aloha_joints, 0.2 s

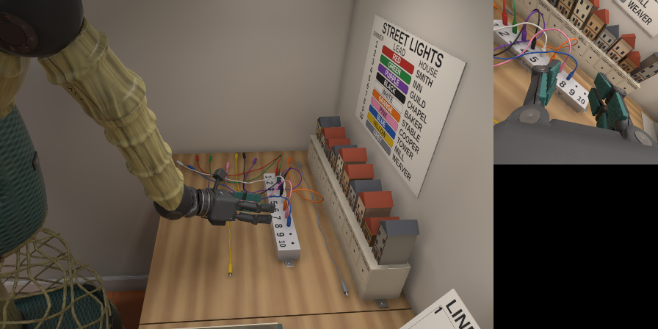R joints 142 27 3 132 -8 56 141, 741 -299 125, 93 3 -37, 14 -96 25, 60. Torso joints 556. Base. Camera 483 -939 718, 27 79 -55, 95 -32 1
[2.476, 0.470, 0.047, 2.307, -0.135, 0.979, 2.462, 0.53, 0.556, 0.000, 0.000, 0.000]

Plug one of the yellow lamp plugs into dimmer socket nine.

[2.593, 0.434, -0.042, 2.292, -0.209, 0.626, 2.404, 0.53, 0.556, 0.000, 0.000, 0.000]
